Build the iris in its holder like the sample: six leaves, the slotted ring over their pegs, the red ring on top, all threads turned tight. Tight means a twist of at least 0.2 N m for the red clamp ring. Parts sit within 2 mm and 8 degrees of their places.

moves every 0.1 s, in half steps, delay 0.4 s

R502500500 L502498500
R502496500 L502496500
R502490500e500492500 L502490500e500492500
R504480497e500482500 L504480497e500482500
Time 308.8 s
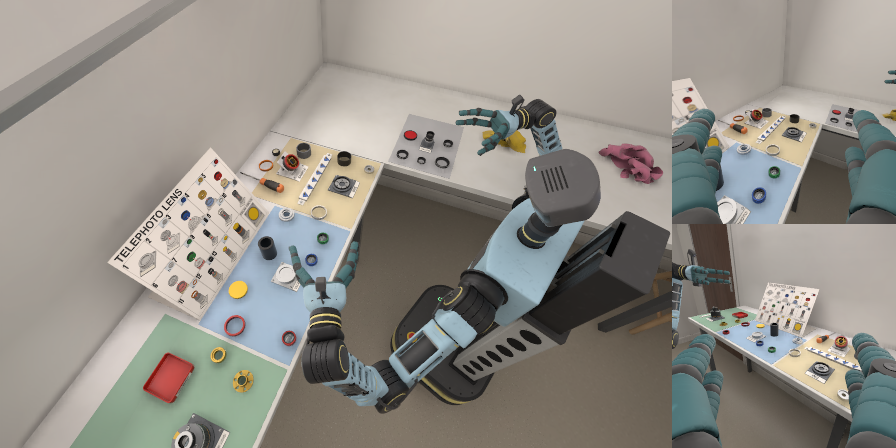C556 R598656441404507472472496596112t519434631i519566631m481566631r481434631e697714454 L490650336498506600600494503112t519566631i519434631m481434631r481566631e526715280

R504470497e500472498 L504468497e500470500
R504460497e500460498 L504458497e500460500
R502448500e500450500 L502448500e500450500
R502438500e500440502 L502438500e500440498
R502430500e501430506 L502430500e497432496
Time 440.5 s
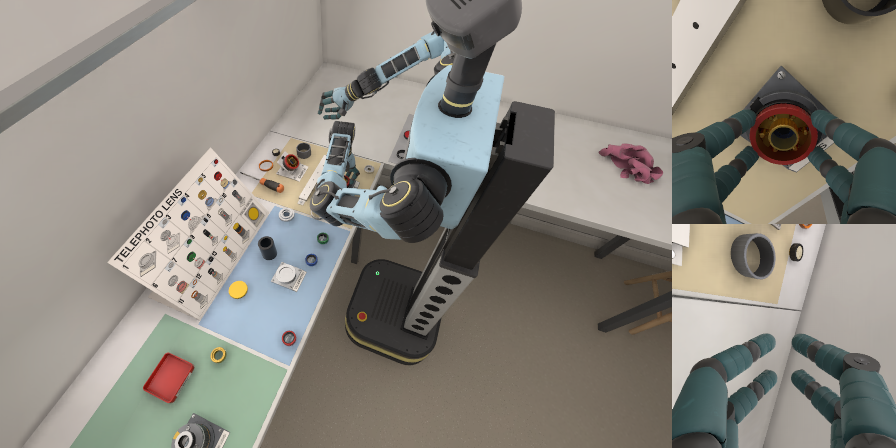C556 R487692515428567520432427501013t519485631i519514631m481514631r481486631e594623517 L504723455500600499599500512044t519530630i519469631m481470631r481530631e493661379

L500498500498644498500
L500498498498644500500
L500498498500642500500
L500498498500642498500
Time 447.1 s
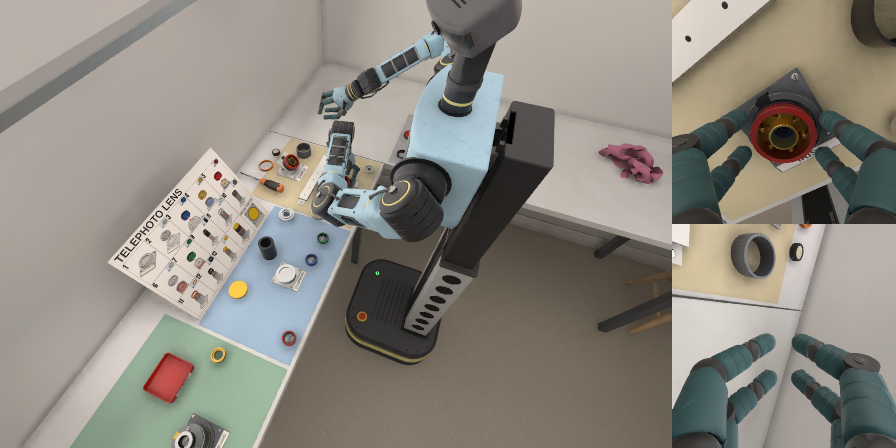C556 R487692515428567520432427501013t519485631i519514631m481514631r481486631e594623517 L504722455500600500584500554059t518537631i519462631m481462631r481537631e496663379

L501502496500518500500t500494500i500508499m500508499r500493499
L500500498500540500500t500491498i500514497m500514497r500487497e489488504
L500500498500576500500t500490498i500517496m500516497r500484497
L500500498500606500500r500485497
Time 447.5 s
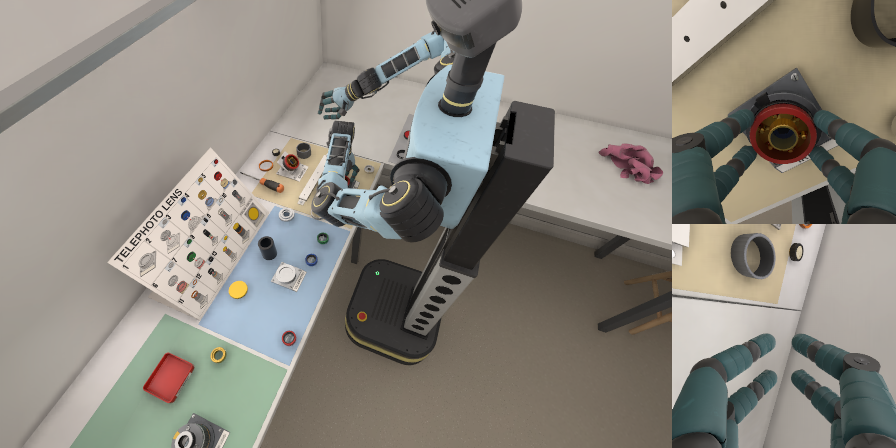C556 R487692515428567520432427501013t519485631i519514631m481514631r481486631e594623517 L504723455500600500584500554049t518532631i519467631m481467631r481532631e496663379

L500498498500628498500m500515497
L500498498498636498500e480472508
L500498500498640498500
L500498500498642498500
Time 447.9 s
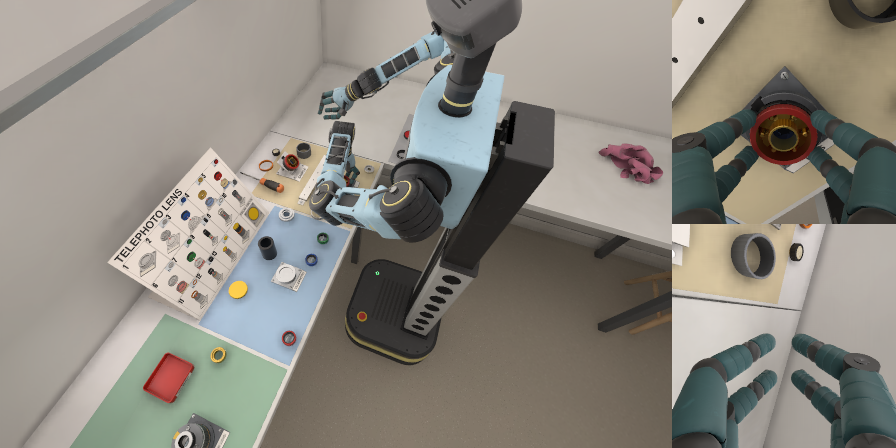C556 R487692515428567520432427501013t519485631i519514631m481514631r481486631e594623517 L504723455500600500595500530044t519530631i519469631m481469631r481530631e495662379

L500498500500642498500
L500498498500642498500
L500498498500642498500e484472509
L500498500498644500500
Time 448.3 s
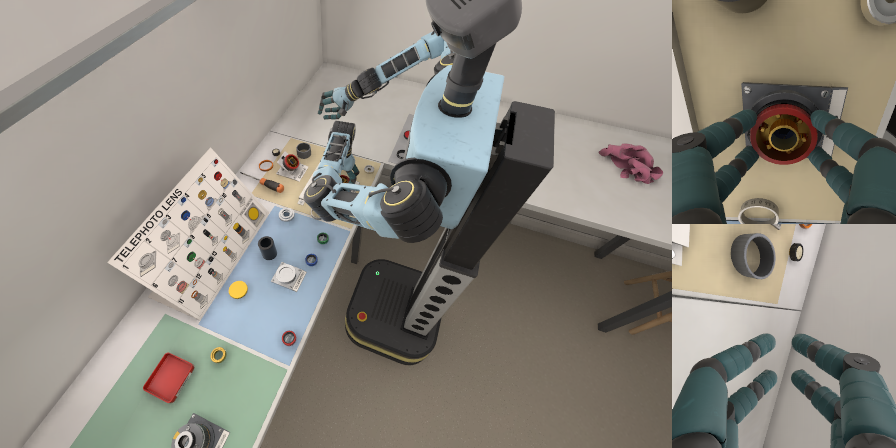C556 R487692515428567520432427501013t519485631i519514631m481514631r481486631e594623517 L504723455500600499589500455044t519530631i519470631m481469631r481530631e491658380

L500498500498644500500
L500498500498642500500
L500498500498642498500
L500498500498642498500
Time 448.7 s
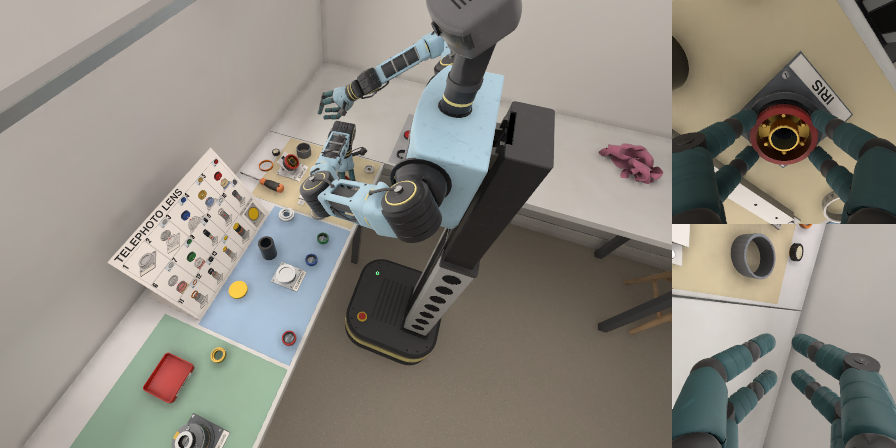C556 R487692515428567520432427501013t519485631i519514631m481514631r481486631e594623517 L504723455500600500529500404044t519530631i519470631m481470631r481530631e489655381

L500500500498642498500e494476509
L500500500500642500500
L500498500500642500500
L500498500500642500500
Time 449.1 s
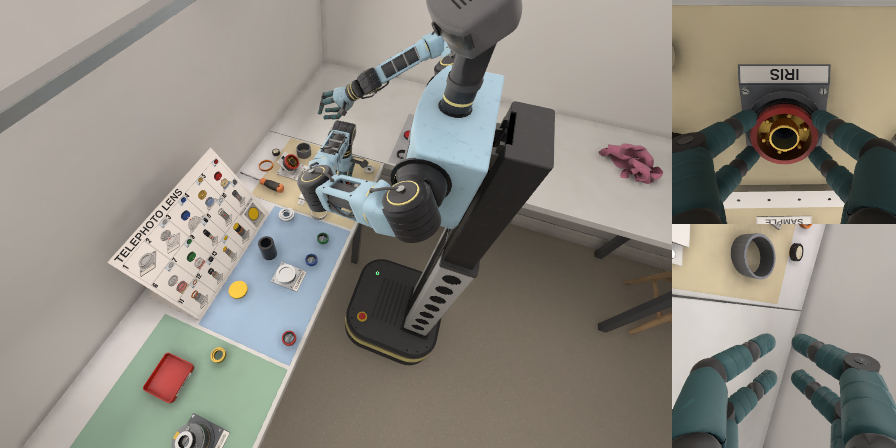C556 R487692515428567520432427501013t519485631i519514631m481514631r481486631e595623517 L504723455499600500451499413044t519530631i519470631m481470631r481530631e487651382

L500498500498634500500
L500498500500622500500
L500498500500604500500
L500498500500590500500e498486508
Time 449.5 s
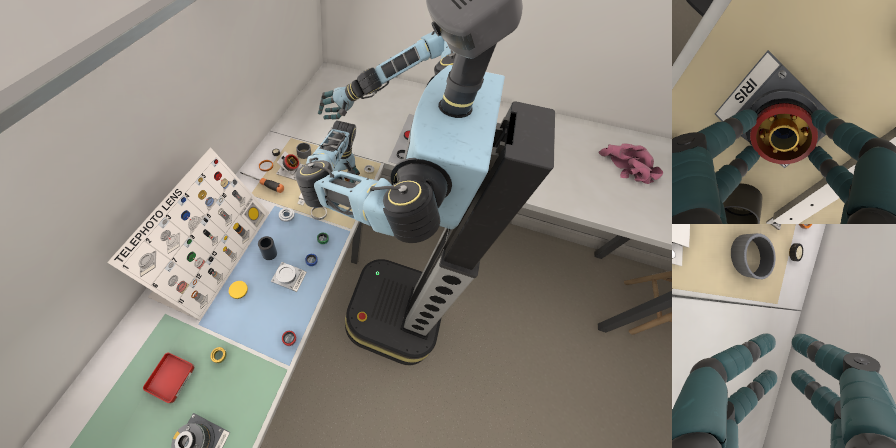C556 R487692515428567520432427501013t519485631i519514631m481514631r481486631e594623517 L504723455500600500403500475044t519530631i519470631m481470631r481530631e486648383

L500498500500580500500
L500498500500572500500
L500498500500560500500
L500498500500546500500
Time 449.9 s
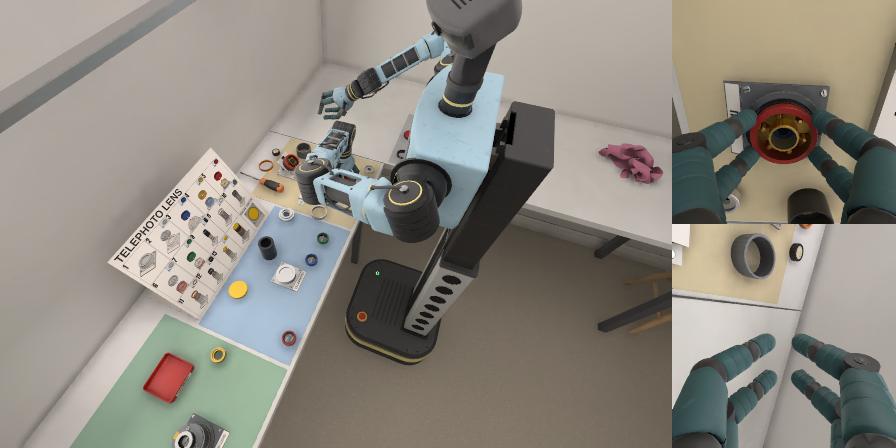C556 R487692515428567520432427501013t519485631i519514631m481514631r481486631e594623517 L504723455500600500409500541044t519530631i519470631m481470631r481530631e485646384

L500498500500528500500
hold
hold
hold
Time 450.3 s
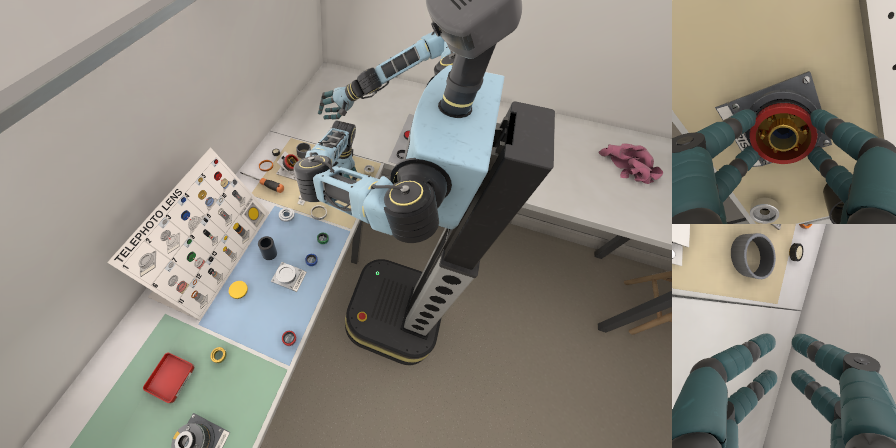C556 R487692515428567520432427501013t519485631i519514631m481514631r481486631e595623517 L504723455500600500431500573044t519529631i519469631m481470631r481530631e485644384

hold
L498500498t499496499i500509499m500506499r500494499
Lt500499500i500499500m500499500r500500499
Lt500502500i500498500m500498500r500502500
Lt500504500i500497500m500496500r500504500
L500498498t500511500i500491500m500491500r500511500
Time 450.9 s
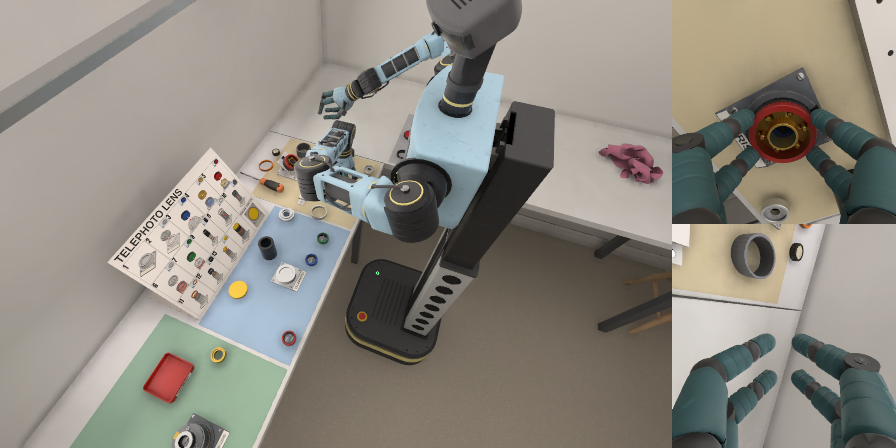C556 R487692515428567520432427501013t519485631i519514631m481514631r481486631e595623517 L504723455500600500437500578046t520530631i519467631m481470631r481529631e485644385

L500494498t499510500i500491500m500490500
L500488498t499506500i500496500m500493500
L501482496m500497500
L494468491504500503500
L485454483507500506500i500501500m500501500
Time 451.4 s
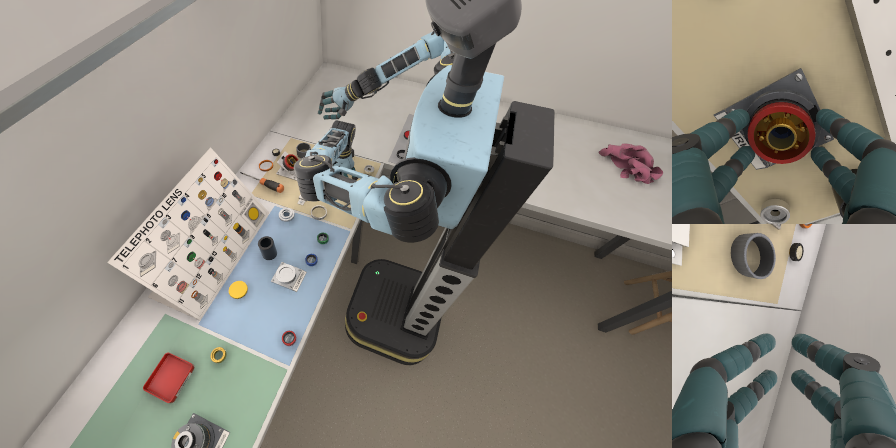C556 R487692515428567520432427501013t519485631i519514631m481514631r481486631e595624517 L504723455500600500438500578060t520537631i519461631m481463631r481535631e485644385

L464444466514500511500
L441440447521500515500
L423440429529500520500e423448396
L413440419532500523500
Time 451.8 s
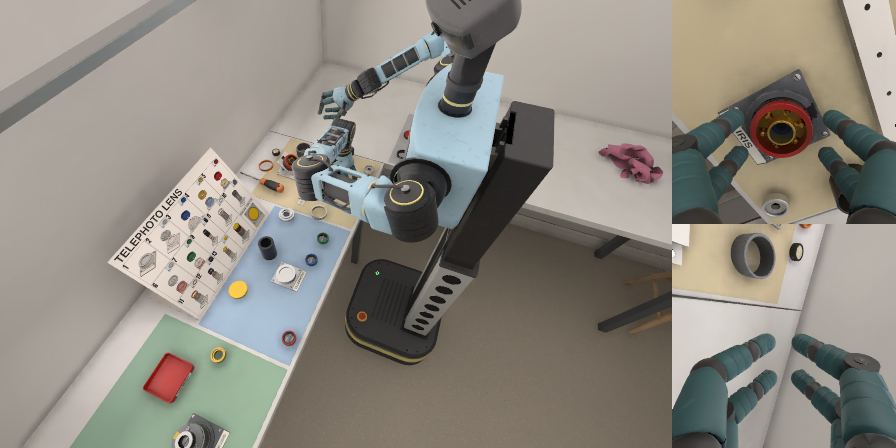C556 R487692515428567520432427501013t519485631i519514631m481514631r481486631e595623517 L503719454499600501438498579065t519540631i519459631m481459631r481540631e482642383

L406442413534500523500
L404444411534500525500
L402448410534500525500
L402450410536500526500
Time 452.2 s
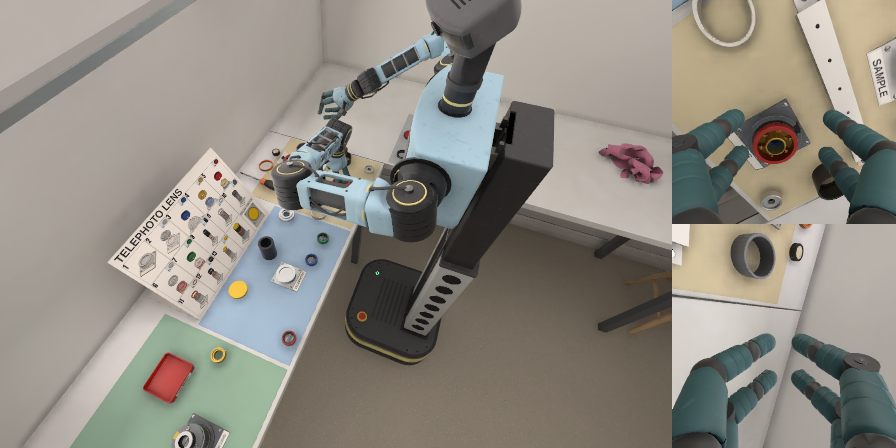C556 R487692515428567520432427501013t519485631i519514631m481514631r481486631e595623517 L493710447490599513439483577065t519540631i519459631m481459631r481540631e474636373

L402456409536500526500
L400460408536500526500
L399468406537500528500
L397474405537500528500
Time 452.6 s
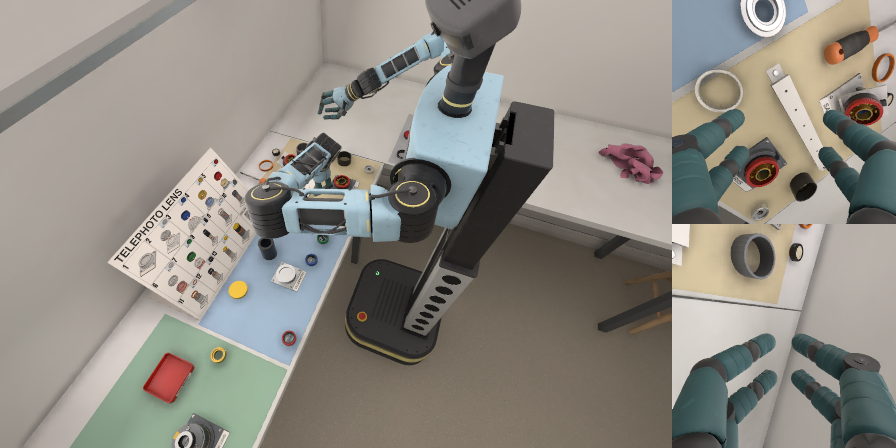C556 R487692515428567520432427501013t519485631i519514631m481514631r481486631e595623516 L477701433477592533443460572065t519540631i519459631m481460631r481540631e465629349

L398480408537500528500
L406486413534500525500
L425492427526500522500
L448496446519500516500
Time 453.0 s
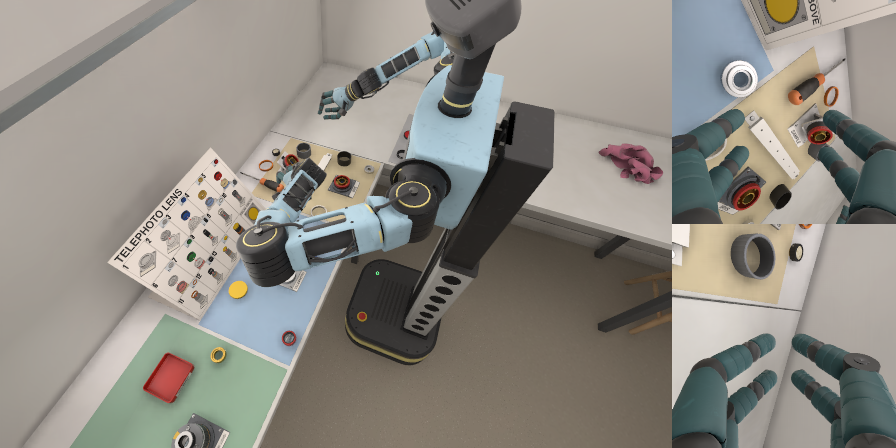C556 R487692515428567520432427501013t519485631i519514631m481514631r481486631e595623516 L460695419464578551451438561065t519540631i519459631m481460631r481540631e466626323

L470498469
hold
hold
hold
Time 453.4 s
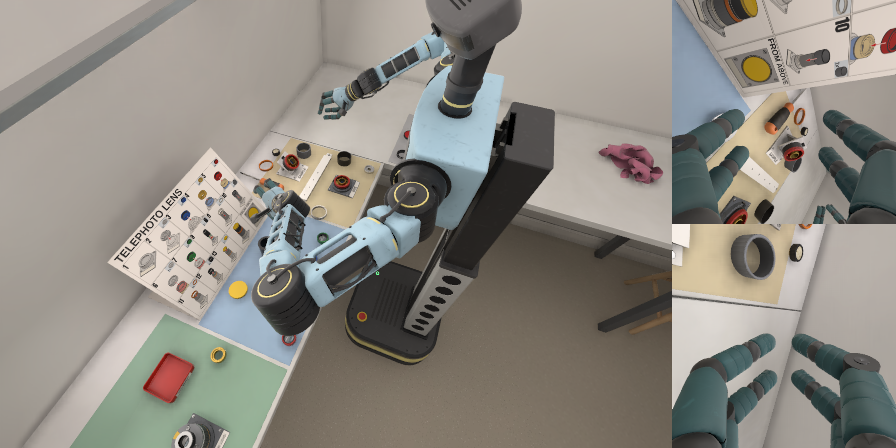C556 R487692515428567520432427501013t519485631i519514631m481514631r481486631e595623516 L445692406455562564460422548065t519540631i519459631m481460631r481540631e476628302

hold
hold
hold
hold
L502498500
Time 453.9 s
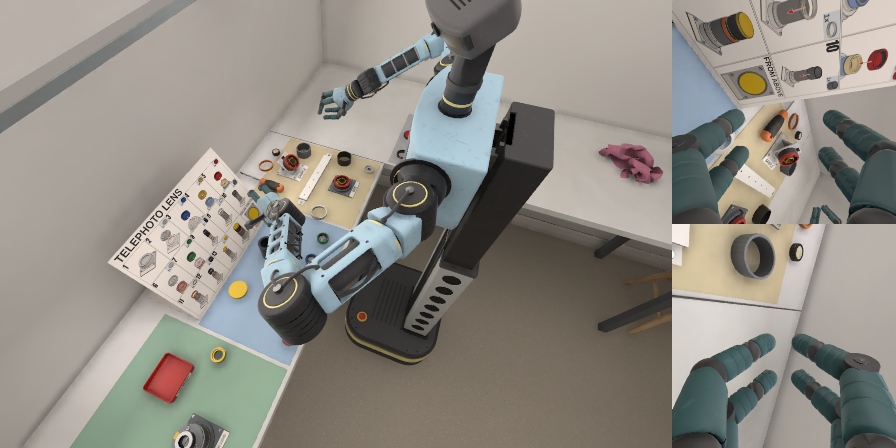C556 R487692515428567520432427501013t519485631i519514631m481514631r481486631e595623516 L442692404453559566462419545065t519540631i519459631m481460631r481540631e479628298

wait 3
Rt500494500i500506500m500506500r500494500
Rt500482500i500518500m500518500r500482500
Rt500475500i500525500m500525500r500475500
hold
L502500498
hold
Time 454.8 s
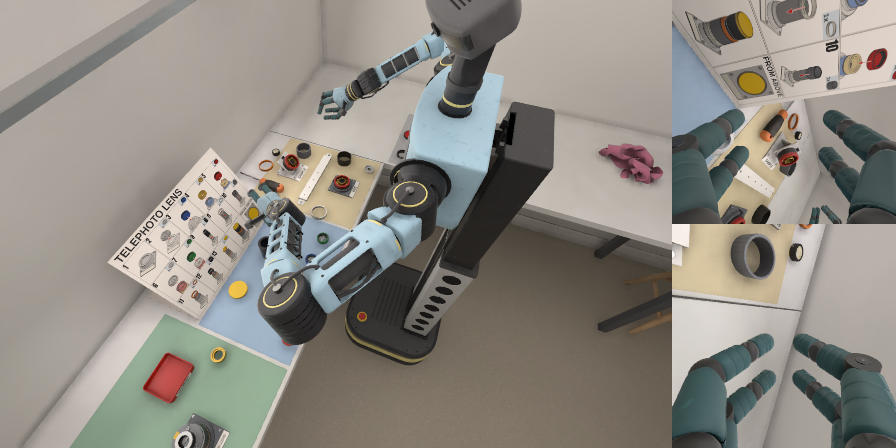C556 R487692515428567520432427501019t519482631i519517631m481517631r481483631e595623516 L442692404453559566462419545065t519540631i519459631m481460631r481540631e479628298

hold
hold
hold
hold
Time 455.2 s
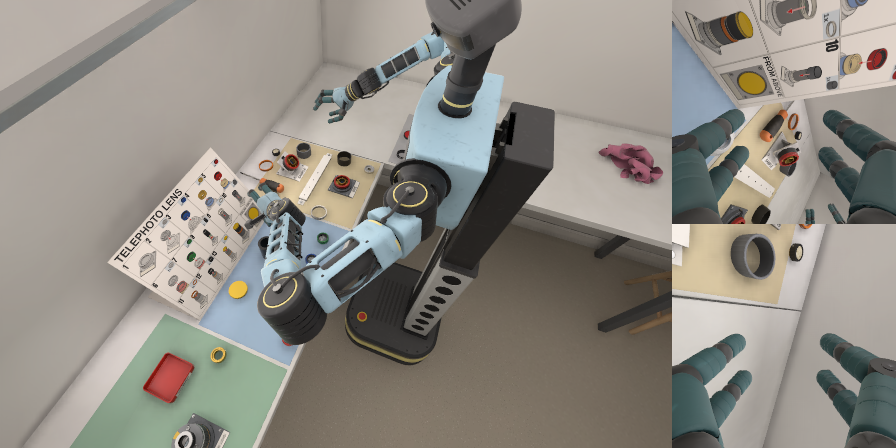C556 R487692515428567520432427501063t519460631i519539631m481539631r481461631e595623516 L442692404453559566462419545065t519540631i519459631m481460631r481540631e479628298

hold
hold
hold
hold
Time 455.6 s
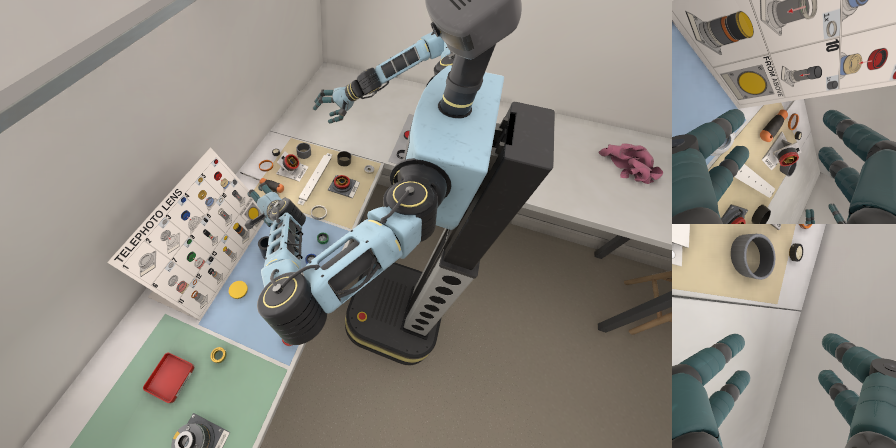C556 R487692515428567520432427501065t519459631i519540631m481540631r481460631e595623516 L442692404453559566462419545065t519540631i519459631m481460631r481540631e479628298

hold
hold
hold
hold
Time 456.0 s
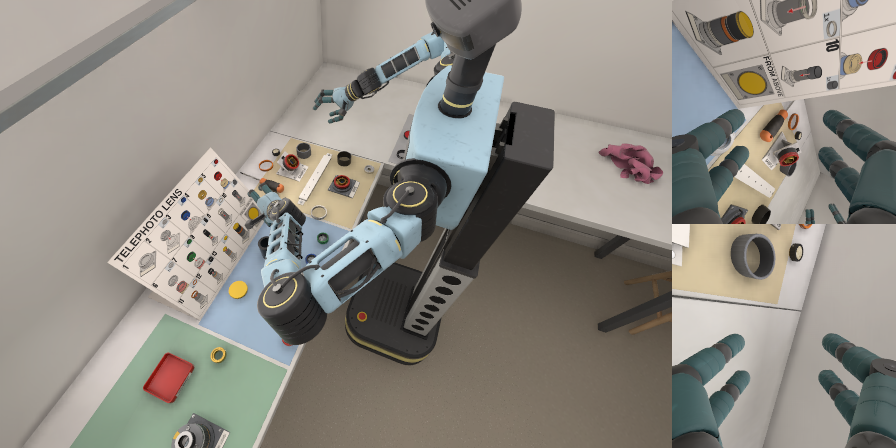C556 R487692515428567520432427501065t519459631i519540631m481540631r481460631e595623516 L442692404453559566462419545065t519540631i519459631m481460631r481540631e479628298

done
